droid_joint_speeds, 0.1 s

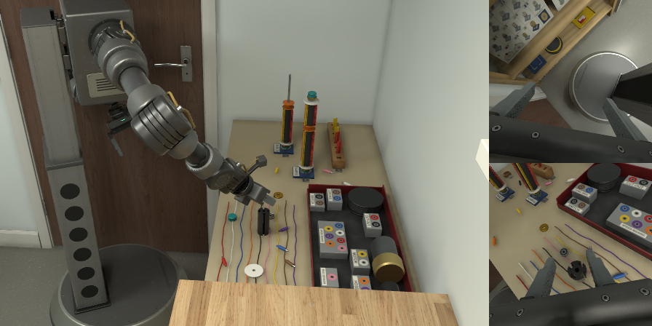R joints 62 88 -116 113 6 -7 -111, 416 -469 895, 64 32 -70, 44 -90 0, 50. L joints -29 28 -68 136 56 -60 106, 133 105 808, 30 -34 -89, -95 -18 -25, 110. Torso joints 820. Base. Camera -83 -1647 1814, 29 79 -53, 94 -34 1

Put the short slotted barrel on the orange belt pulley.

[-0.08, -0.03, -0.04, -0.06, 0.13, 0.03, -0.03, 0.55, -0.02, 0.00, 0.00, 0.00, 0.01, 0.03, -0.02, 0.00, 0.001, 0.000, 0.000, 0.00]
